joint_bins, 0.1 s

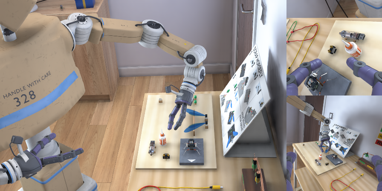R joints 10 46 -3 128 -53 22 140, 324 -120 329, 19 98 -7, 97 -17 15, 126, tips 0 -74 146, 0 74 147. L joints 60 57 -78 56 -70 47 45, 374 351 93, 4 -79 -61, -75 38 -54, 42, tips 0 29 146, 0 -29 146. Torso joints 555. Base. Camera 1080 -645 1030, -54 64 -54, 80 59 -10

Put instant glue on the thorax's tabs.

128 128 128 128 128 128 129 255 128 128 128 128 128 128 134 118 97 107 131 162 144 84 128 128 128 128 128 128 127 128 128 128
